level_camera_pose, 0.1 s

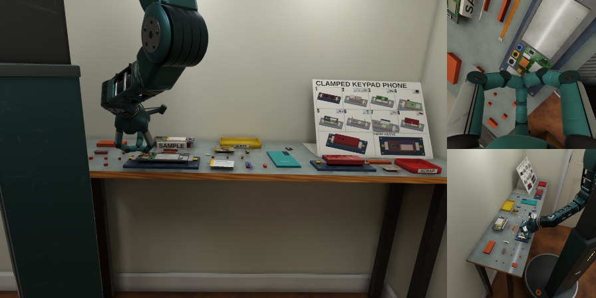R -253 247 833, -1 90 44, 2 44 -90, 4, tips 0 -6 135, 11 6 137, -11 6 137. Base. Camera 296, 1 28 96, 100 -3 0
R437562458499590544502544410004t500500500i500500500m500500500 B500500500

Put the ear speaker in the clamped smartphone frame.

R437563458499590544502544410000t500500501i494497496m506497496
